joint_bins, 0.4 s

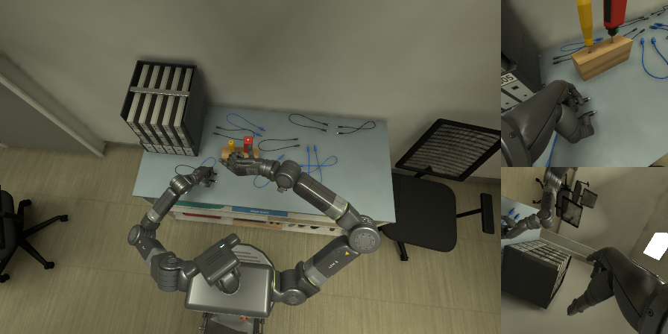R joints 146 38 -103 101 150 -28 -98, 482 30 460, 78 51 -37, -55 84 0, 72, tips 15 -12 123, 16 106 124, 6 44 74, -10 40 66, -22 39 60. L joints 38 44 -26 113 55 -71 40, 511 176 29, -5 -42 -91, -99 12 0, 12, tips 17 -28 106, 17 -66 108, 6 -43 74, -10 -40 66, -21 -39 60. Torso joints 194. Base. Camera 99 -58 1354, 35 3 -93, 10 -99 1

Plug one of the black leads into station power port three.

128 128 128 128 128 128 128 190 128 128 128 128 128 128 128 128 128 128 128 128 128 128 128 121 124 124 124 122 137 124 31 128 128 128 128 128 128 128 128 128 128 128 128 128 128 128 128 128 128 128
